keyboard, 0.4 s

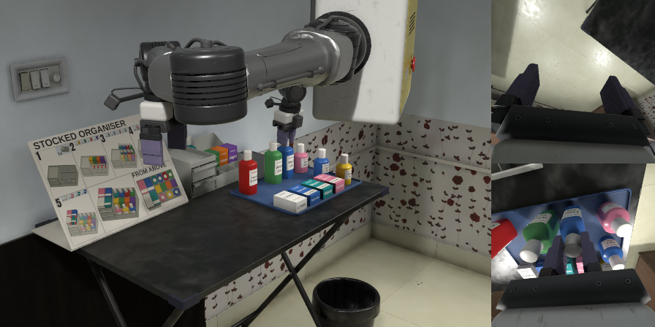R 128 579 1908, -10 99 9, 66 0 75, 24. L -157 358 1111, 0 100 0, 32 0 95, 94. Base. Camera 1467, 0 33 94, 100 1 0

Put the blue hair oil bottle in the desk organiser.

R> a2 r13 x4
